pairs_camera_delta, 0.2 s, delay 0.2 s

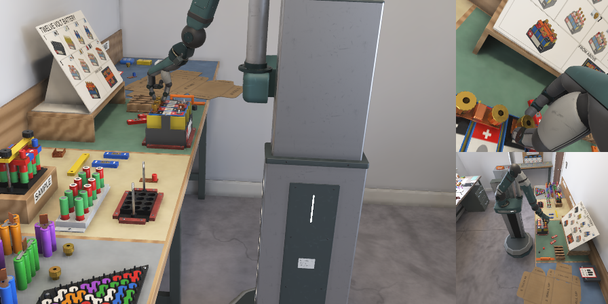R -224 -180 1705, -4 93 38, -92 -18 35, 9, tips 18 31 124, 15 65 125, 7 45 70. Base. Camera 1431, 4 -93 -37

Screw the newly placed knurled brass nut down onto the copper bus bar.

position x=+0 y=+0 z=+0 rotation rx=-0.1 ry=-0.1 rz=+0.0 grip=-3 thumb thumb_x=-17 thumb_y=+3 thumb_z=+0 index index_x=+14 index_y=-3 index_z=+0 middle middle_x=+0 middle_y=+0 middle_z=-1 | base forward=+0 left=+0 turn_left=+0.0
